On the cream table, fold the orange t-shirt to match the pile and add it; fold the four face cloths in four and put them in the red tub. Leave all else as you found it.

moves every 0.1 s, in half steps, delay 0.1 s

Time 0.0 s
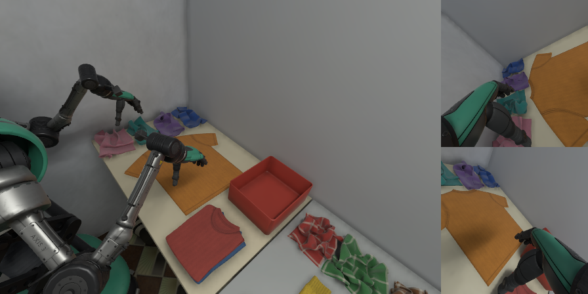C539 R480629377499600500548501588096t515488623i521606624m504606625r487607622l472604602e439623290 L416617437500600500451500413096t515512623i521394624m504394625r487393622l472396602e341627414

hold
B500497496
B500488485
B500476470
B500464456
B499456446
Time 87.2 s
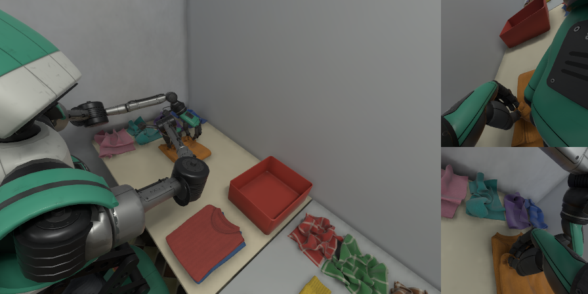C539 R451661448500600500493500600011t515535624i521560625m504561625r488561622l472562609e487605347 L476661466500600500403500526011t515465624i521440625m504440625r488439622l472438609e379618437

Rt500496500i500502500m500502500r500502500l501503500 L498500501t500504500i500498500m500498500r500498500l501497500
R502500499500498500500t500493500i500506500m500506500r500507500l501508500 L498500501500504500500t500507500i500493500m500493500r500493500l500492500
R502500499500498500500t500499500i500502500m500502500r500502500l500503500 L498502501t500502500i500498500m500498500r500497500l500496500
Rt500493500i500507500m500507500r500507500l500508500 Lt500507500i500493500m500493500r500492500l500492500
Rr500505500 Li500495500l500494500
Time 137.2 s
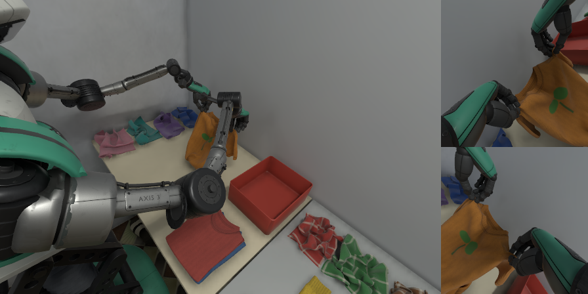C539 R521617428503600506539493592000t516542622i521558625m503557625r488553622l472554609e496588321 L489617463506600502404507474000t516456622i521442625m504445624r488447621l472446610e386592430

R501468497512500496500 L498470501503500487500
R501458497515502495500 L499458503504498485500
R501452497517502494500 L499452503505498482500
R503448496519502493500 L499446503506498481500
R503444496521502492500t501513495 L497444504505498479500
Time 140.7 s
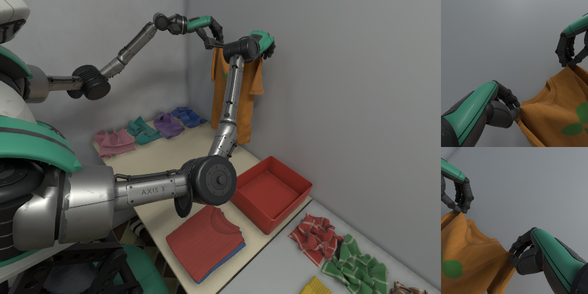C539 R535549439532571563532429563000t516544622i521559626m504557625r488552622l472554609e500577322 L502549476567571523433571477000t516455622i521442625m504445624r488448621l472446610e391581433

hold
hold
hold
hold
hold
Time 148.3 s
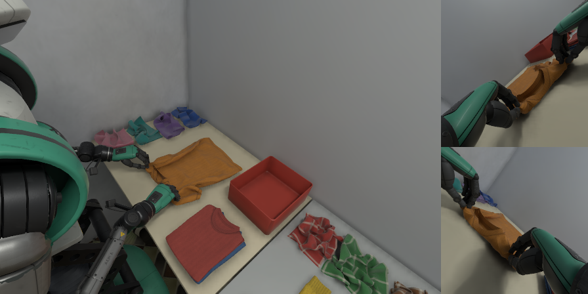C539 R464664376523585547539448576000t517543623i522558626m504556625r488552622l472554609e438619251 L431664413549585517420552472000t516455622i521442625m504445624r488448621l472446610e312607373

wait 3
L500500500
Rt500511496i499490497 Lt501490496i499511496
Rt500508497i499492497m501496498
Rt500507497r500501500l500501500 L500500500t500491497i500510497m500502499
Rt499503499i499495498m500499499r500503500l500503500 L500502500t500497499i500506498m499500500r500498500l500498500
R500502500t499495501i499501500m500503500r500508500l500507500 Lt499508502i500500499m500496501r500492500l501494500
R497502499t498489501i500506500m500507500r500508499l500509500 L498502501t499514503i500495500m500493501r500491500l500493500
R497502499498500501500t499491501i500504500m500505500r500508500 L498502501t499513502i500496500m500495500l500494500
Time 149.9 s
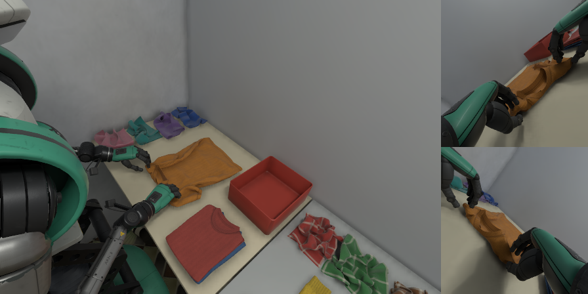C539 R463665375523586545539449577023t515528624i521566625m504566625r488566621l472568609e439619251 L430665413548586517419551471023t515472624i521434625m504434625r488434621l472432610e312607374

R501500502486498507500t500499500 L502502499496500513500
R502500504480498510500 L504502500493502521500
R500502504477498512500 L507500501491504527500
R500502504473498513500 L504500500490504529500
R500502504471498514500 L502500499490502529500
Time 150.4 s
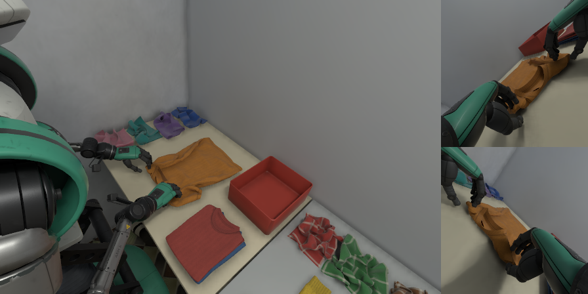C539 R463666375516593532541464584027t515526624i521568625m504568625r488568622l472570609e451620255 L430666412533594511411535471027t515474624i521433625m504432625r488432621l472430610e314609378

R499502503472496512500 L501502497491502527500
R496500502478496509500 L501500497493502521500
R495500498484498508500 L498500496495502518500
R491500496486498507500 L494502492495502516500
R487500493487498506500 L489502487496502513500
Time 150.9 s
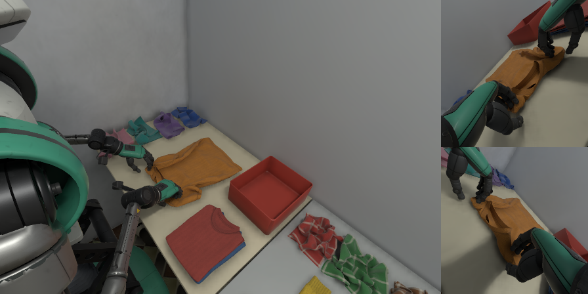C539 R461667375506599513541485590027t515526624i521568625m504568625r488568622l472570609e457622261 L429667411514599505406515471027t515474624i521433625m504432625r488432621l472430610e318611384

R484500490487498506500 L488502486495502512500
R483502488489498505500 L486500485496502511500
R485502487489498505500 L486500485496502511500
R485500487491498504500 L486502485498502510500
R486500489493498504500 L489502487497502508500
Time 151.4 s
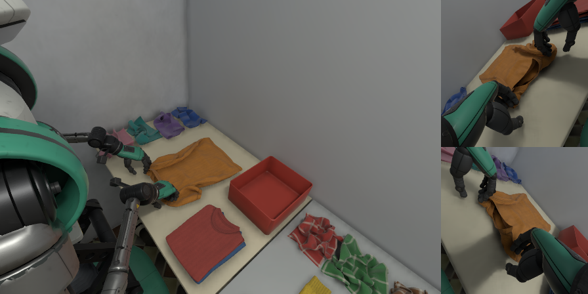C539 R457667372501600503540496592027t515526624i521568625m504568625r488568622l472570609e457622263 L426667407504600501404504472027t515474624i521433625m504432625r488432621l472430610e318611385

R489500492 L491500491498502505500
R494496496498498501500 L496494496499502503500
R501484502498496501500 L502484499499504503500
R508470507 L507472505
R514456511500496500500 L512456510500504500500
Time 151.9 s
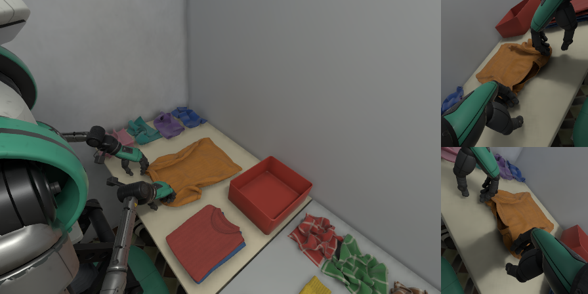C539 R456665370500600500537500593027t515526624i521568625m504568625r488568622l472570609e458622263 L424665406500600500403500474027t515474624i521433625m504432625r488432621l472430610e318610387

R513452512 L514450511500504500500
R512456510 L513456512500504500500
R509468509500498500500 L509470509
hold
L503494501
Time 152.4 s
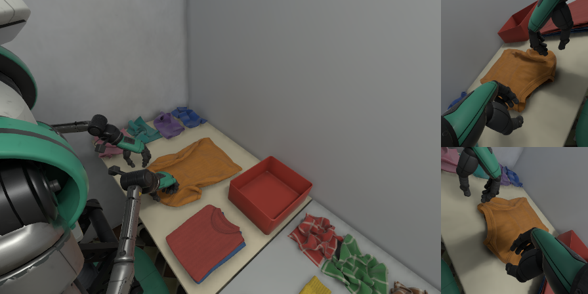C539 R459656373500600501535499594027t515526624i521568625m504568625r488568622l472570609e461622266 L427656408500600500403500477027t515474624i521433625m504432625r488432621l472430610e320610391

L500498500
hold
Lt500501500i500499500
R504498504
R512494510500498500500t500501500l501499500 L502498499t500502500i500499500m500499500r500499500l500499500
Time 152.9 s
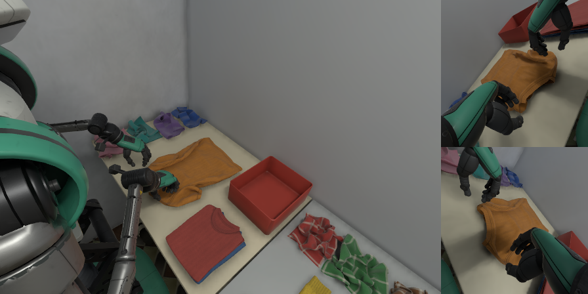C539 R459655373500600501535499594027t515526624i521568625m504568625r488568622l472570609e461622267 L427656408500600500403500477028t515474624i521432625m504432625r488432621l472430610e320610391

R521492521500496500500e522498522 L506494499499498503500i500499500m500498500r500498500l500498500
R530488530500496500500i500499500m500499500r500499500 L509492500498496505500i500498500
R542486539500494500500t500503500i500498500 L512490501497494508500t500502500i500497500m500498500r500498500l500497500
R547484546498494501500t500501500i500499500l500499500 L513490500498494510500i500498500l500498500
R552484550500492500500t500504500i500498500m500499500r500499500 L513490500498492510500t500504500i500497500m500497500r500497500l500497500
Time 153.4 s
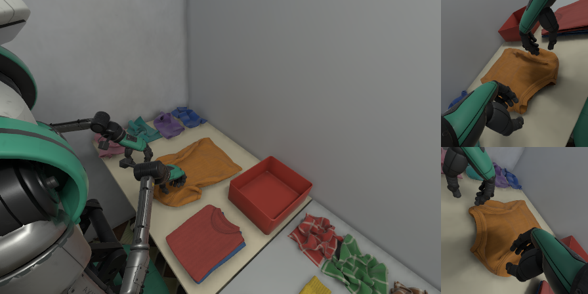C539 R467653381500600500531500595023t515528624i521566625m504567625r488567622l473569609e467622275 L429654408495600499404495473033t515477624i521429625m504429625r487429621l472426610e324613393

R553486552500492500500t500501500i500499500 L515490499497492508500t500502500i500499500m500498500r500498500l500499500
R553488552500492500500t500503500i500498500r500498500l500499500 L515492499496492509500t500504500i500497500m500496500r500496500l500497500
R550490551500492500500t500500501m500499500r500499500 L514494497496494511500t500501500i500499500m500499500r500499500l500499500
R546494548502490499500t500502500r500498500l500498500 L514496497496492511500t501504500i500496500m500497500r500497500l500496500
R542498548502490499500t500507498i500496499m500497499r500498500l500497500 L514498497496492511500t501501500i500499500m500499500r500499500l500498500
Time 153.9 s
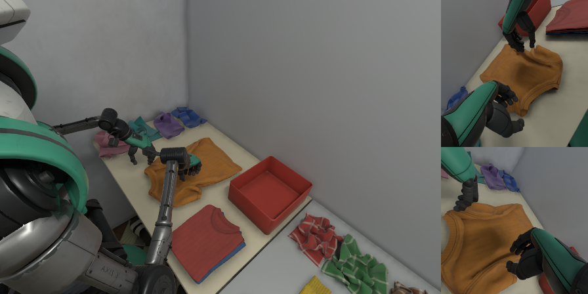C539 R480650394500600499523501597020t515530625i521564625m504566625r488565621l473568609e474620288 L433652408487599495406486467040t515480624i521426626m504426625r487425622l472423610e333618394

R538502550500490500500t500501500i500498500m500497500r500498500 L516500496496492511500t500504500i500496500m500496500r500496500l500496500
R537506556500490500500t500504499i500498500m500499500r500497500l500497500 L518500496496490511500t500501500i500499500m500499500r500499500l500499500
R535510561502488499500t500497501i500501501r500499500l500499500 L519500493496490511500t500504500i500496500m500496500r500496500l500496500
R532512564502488499500t500501500i500499500r500498500l500498500 L520500495495490512500t500501500i500499500m500499500r500499500l500499500
R529514562502488499500t500506499i500496499m500498500 L519502493495490512500t500504500i500496500m500496500r500496500l500496500
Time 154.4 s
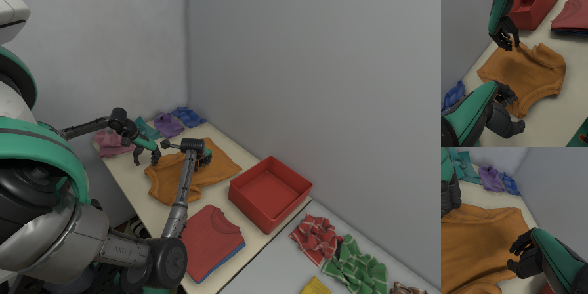C539 R489652408500600499514501599015t515533624i521562626m504564625r488562621l473564609e478616302 L437652406478597490411476461048t515484624i521422626m504422625r487421622l472419610e344622395

R527514558500490500500t500501500i500497500m500497500r500498500l500498500 L519502493494488510500t500501500i500499500m500499500r500499500l500499499
R522516549500492500500t500501500i500498500m500499500 L517502494496490509500t500504500i500496500m500496500r500496500l500496499
R519516542502494499500t500497501i500501500m500499500 L516502496496490509500t500502500i500499500m500499500r500499500l501499500
R512520530502496499500t500501500i500499500 L515502495496492509500t500504500i500497500m500497500r500496500l501497500
R509522518t501507498i500496499m500498500 L515504495496492509500t500501500i500499500m500499500r500499500l500499500
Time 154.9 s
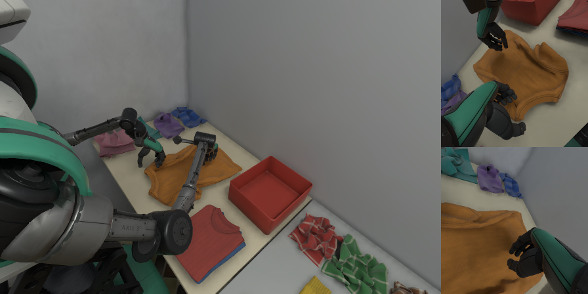C539 R494656420500600499507501600011t515535624i521560625m504562625r488560621l472562609e478611314 L441653405471594484417467454054t515488624i521419626m504418625r487418622l473415609e354624394

R507528510t500499500i500501500m500501500 L513510496496494506500t500503500i500497500m500497500r500497500l500498500
R506534508i500501500m500498500 L514516497496492506500t500501500i500499500m500499500r500499500l500499500
R504538507m500499500 L512522496496494506500t500503500i500497500m500498500r500498500l500498500
R503536505 L511522499498494505500t500501500i500499500l500499500
R502530504 L508518498497496504500t500502500i500498500m500498500r500498500l500499500
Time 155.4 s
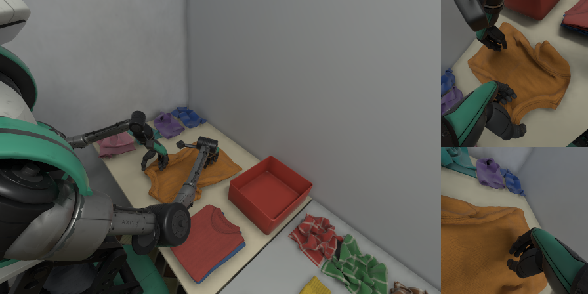C539 R496665422500600499507501600010t515534624i521559625m504560625r488560621l472562609e477611317 L444657404466592479422461451060t515491624i521415626m504416625r487415622l472412609e359625394

R501522502 L506512499498496501500
R500512500 L502506499
L500502500
hold
L500500500
hold
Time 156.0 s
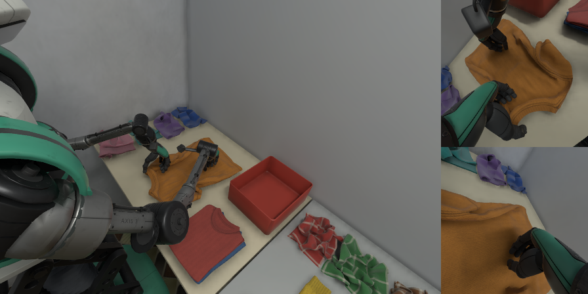C539 R496668423500600500507500600010t515534624i521559625m504560625r488560621l472562609e476611318 L445659404466592478423460450062t515492624i521414626m504415625r487414622l472412609e360625393

R500500500
R500502500
hold
R500504500
hold
R500504500
R500502500
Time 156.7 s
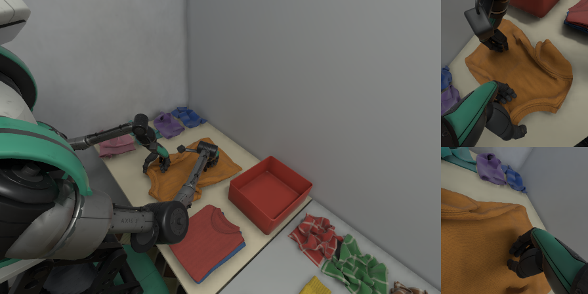C539 R496669423500600500507500600010t515534624i521559625m504560625r488560621l472562609e476611318 L445659404466592478423460450062t515492624i521414626m504415625r487414622l472412609e360625393

R500504500
R500504500
R500504500
hold
hold
Ri500501501 L500506500
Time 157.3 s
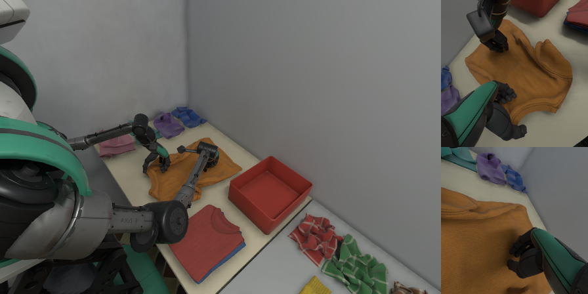C539 R496669423500600500507500600010t515534624i521559625m504560625r488560621l472562609e476611318 L445659403467592478423460450062t515492624i521414626m504415625r487414622l472412609e360625393

R499506498m500500501 L500512500
L500520500499500503500
R499504498 L500524500
L500524500
Ri500502500 L497518499
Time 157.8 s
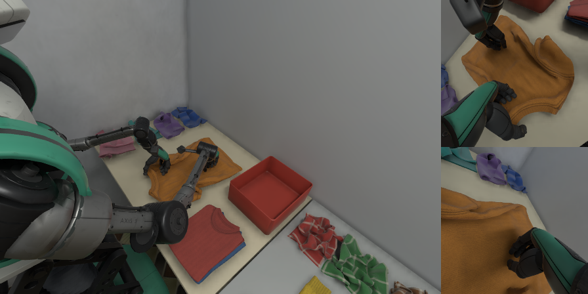C539 R496669423500600500507500600010t515534624i521559626m504559626r488560621l472562609e476611318 L444663403465591477424459450062t515492624i521414626m504415625r487414622l472412609e359626392

L495510498
Rm499501500 L491504496
Rt500501501 L485500492
L479500488
Ri501502500 L473500487
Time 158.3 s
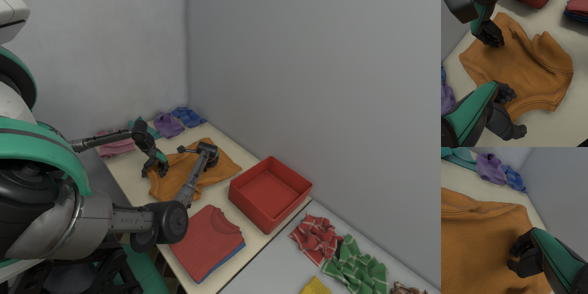C539 R496669423500600500507500600010t515534625i521560625m503560625r488560621l472562609e476611318 L441665402466591478424459450062t515492624i521414626m504415625r487414622l472412609e356626391

Rt501500500 L471500486
Rm501500500 L471500486
Ri500500501 L472500485
L474500484
L474500484
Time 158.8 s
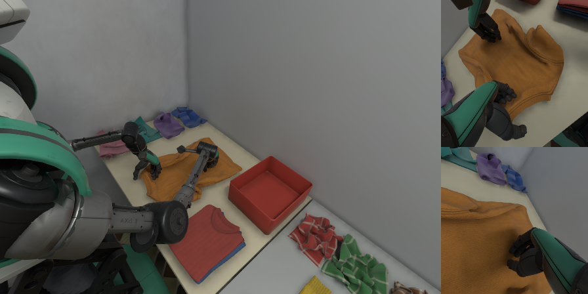C539 R496669423500600500507500600010t515534625i521560626m504560625r488560621l472562609e476611318 L434665398466591478424459450062t515492624i521414626m504414625r487414622l472412609e348625389

Rt501499499 L473500482
L473500482
L472500480
L471500481
Ri499500500 L472498480
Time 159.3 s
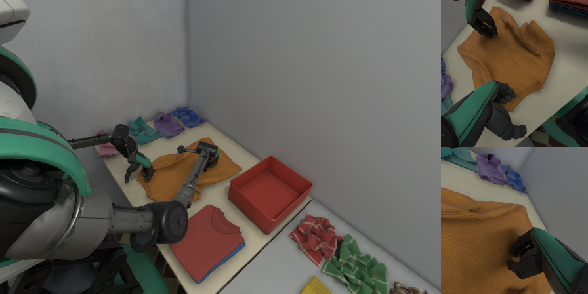C539 R496669423500600500507500600011t515534624i521560626m504560625r488560621l472562609e476611318 L427665393466591478424459450062t515492624i521414626m504414625r487414622l472412609e341623387

L473498482
Rt500500501 L477500485
L479500490
Rm499500500 L486500494
Ri501501499 L488498499500500500500
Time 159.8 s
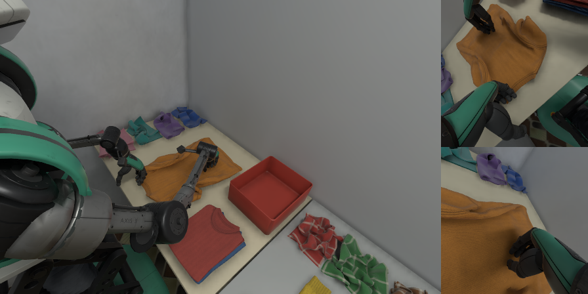C539 R496669423500600500507500600010t515534625i520559626m504560625r488560621l472562609e476611318 L422665390466591477424459450062t515492624i521414626m504414625r487414622l472412609e335621385

L492488506503502496500
L496472513505504493500
L499454521508506489500
Rm501500500 L501444524507508487500
Ri500500501 L501450520507508487500
